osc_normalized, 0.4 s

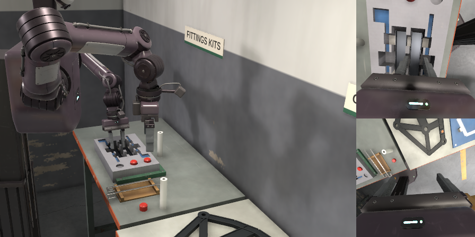R 360 -258 1158, 0 0 -100, 0 -100 0, 110. L 252 305 870, 8 -25 -96, -95 -30 -1, 38. Base. Camera 306 -1290 1630, 12 92 -37, 99 -12 3

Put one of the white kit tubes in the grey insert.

[0.000, -0.003, 0.000, 0.000, 0.000, 0.000, -1.00, 0.193, 0.200, 0.286, -0.322, -0.089, -0.008, 0.01, 0.000, 0.000, 0.000]
